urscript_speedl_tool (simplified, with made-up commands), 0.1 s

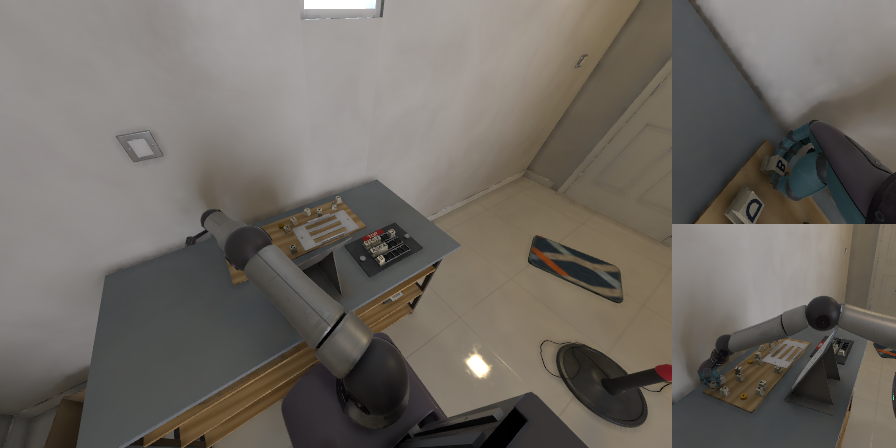R -467 727 650, 16 98 14, -68 0 73, 22, tips 15 26 125, 24 63 126, 6 63 126, -10 40 66, -21 39 60. Base. Head -31 44. Camera 1517, 0 70 71, 100 0 0

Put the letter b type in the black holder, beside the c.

speedl(in_tool([-0.021, -0.001, -0.100, 0.00, 0.00, 0.00]), a=5)
rq_move(241)
set_thumb([0.001, 0.049, -0.015])
set_index([-0.005, -0.021, -0.005])
set_middle([0.000, -0.016, -0.004])
set_ring([0.000, -0.001, -0.020])
set_little([0.004, 0.000, -0.015])
set_base([0.000, 0.000, 0.00])
set_head([0.00, 0.00])
